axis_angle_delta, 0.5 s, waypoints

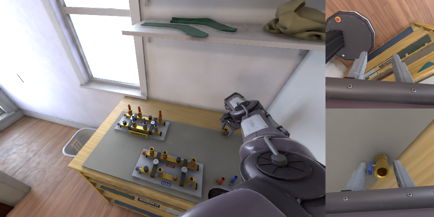R 346 -723 49, 0 0 -100, 99 -13 0, 50. L 308 196 184, 0 0 -100, 100 -4 0, 46. Base. Camera 125 -50 763, 61 -42 -67, -57 -82 0

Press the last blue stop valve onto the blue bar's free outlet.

right position: -0.1 0.0 -0.4; rotation: -0.14 -0.93 -0.33 0.2; gripper: 0.5
left position: -0.1 0.0 0.0; rotation: -0.82 -0.57 0.03 0.1
base: 0.0 0.0 0.0
